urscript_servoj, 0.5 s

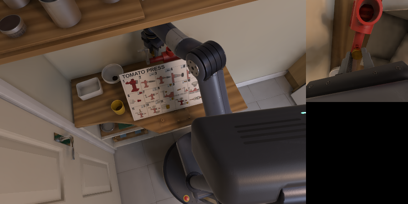R joints -18 42 54 0 84 -103, 590 171 224, 0 0 -100, -86 -52 0, 26. Torso joints 570. Base. Camera -21 281 974, 41 -4 -91, -25 -97 -7
servoj([-0.3111, 0.7416, 0.9381, 0.0005, 1.4587, -1.8020])
rq_move(194)
set_torso([0.570])
set_base([0.000, 0.000, 0.0000])

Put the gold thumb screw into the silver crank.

servoj([-0.3113, 0.7517, 0.9643, 0.0007, 1.4224, -1.8018])
rq_move(255)
